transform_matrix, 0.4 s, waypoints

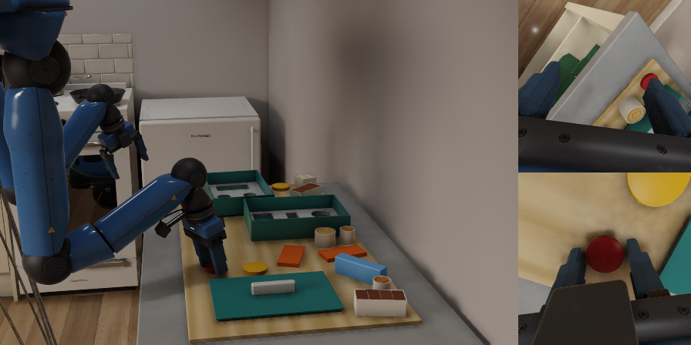R 415 -249 24, 24 0 -97, 1 -100 0, 50. L 496 299 119, 35 7 -93, 93 4 35, 94. Base. Camera -314 -1356 627, 59 76 -28, 79 -61 -1
right matrix: 0.970 0.008 0.242 0.415 0.007 -1.000 0.002 -0.249 0.243 0.000 -0.970 0.024; gripper: 0.050
left matrix: -0.060 0.934 0.352 0.496 0.997 0.037 0.072 0.299 0.054 0.355 -0.933 0.119; gripper: 0.094
base: 0.000 0.000 0.000

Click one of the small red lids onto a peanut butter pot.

right matrix: 0.970 0.008 0.242 0.415 0.008 -1.000 0.002 -0.248 0.242 0.000 -0.970 0.024; gripper: 0.031
left matrix: -0.060 0.934 0.352 0.496 0.997 0.037 0.072 0.299 0.055 0.355 -0.933 0.119
